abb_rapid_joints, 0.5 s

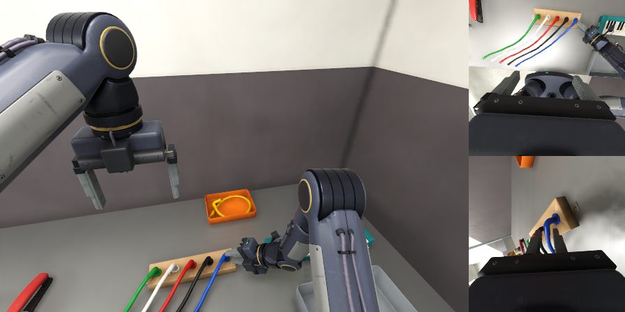R joints -7 49 -25 114 -74 -47 109, 516 -113 933, 50 65 -57, -35 -45 -82, 24. L joints -41 19 1 59 -17 115 37, 370 75 1376, 0 0 -100, 0 -100 0, 110. Torso joints 590. Base. Camera 61 -20 1627, 83 -19 -53, -22 -98 0
T_ROB_R: MoveAbsJ [-6.7,48.7,-24.5,114.0,-73.7,-47.2,108.5], vmax, fine, tool0;
T_ROB_R: g_MoveTo 23.7;
T_ROB_L: MoveAbsJ [-41.3,18.7,1.0,58.7,-16.7,115.4,36.8], vmax, fine, tool0;
T_ROB_L: g_MoveTo 110.0;
Set_torso [590.4];
Set_base [0.0,0.0,0.0];

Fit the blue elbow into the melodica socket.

T_ROB_R: MoveAbsJ [-8.8,53.9,-23.1,111.5,-67.5,-46.3,106.2], vmax, fine, tool0;
T_ROB_L: MoveAbsJ [-41.2,18.6,1.0,59.1,-16.7,115.1,36.8], vmax, fine, tool0;
Set_torso [591.7];
Set_base [-0.1,0.0,0.0];
